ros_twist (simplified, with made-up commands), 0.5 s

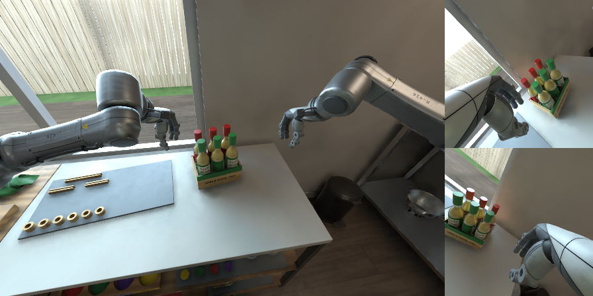R 604 -220 1132, 0 1 -100, 98 18 0, 35, tips 14 25 134, 26 76 136, 7 77 135, -11 44 71. L 577 177 1143, 1 -1 -100, -99 16 -2, 38, tips 14 -24 134, 25 -78 135, 6 -78 135, -11 -44 71. Base. Camera 141 1 1487, 76 1 -65, 1 -100 0

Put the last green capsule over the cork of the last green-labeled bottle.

right_twist: {linear: {x: 0.001, y: 0.000, z: 0.000}, angular: {x: 0.00, y: 0.00, z: 0.00}}
right_gripper: {position: 0.035}
right_thumb: {thumb_x: 0.000, thumb_y: 0.000, thumb_z: 0.000}
right_index: {index_x: 0.000, index_y: 0.000, index_z: 0.000}
right_middle: {middle_x: 0.000, middle_y: 0.000, middle_z: 0.000}
right_ring: {ring_x: 0.000, ring_y: 0.000, ring_z: 0.000}
left_twist: {linear: {x: -0.033, y: 0.026, z: 0.011}, angular: {x: 0.00, y: 0.00, z: 0.00}}
left_gripper: {position: 0.038}
left_thumb: {thumb_x: 0.000, thumb_y: 0.000, thumb_z: 0.000}
left_index: {index_x: 0.000, index_y: 0.000, index_z: 0.000}
left_middle: {middle_x: 0.000, middle_y: 0.000, middle_z: 0.000}
left_ring: {ring_x: 0.000, ring_y: 0.000, ring_z: 0.000}
cmd_vel: {linear: {x: 0.000, y: 0.000}, angular: {z: 0.000}}
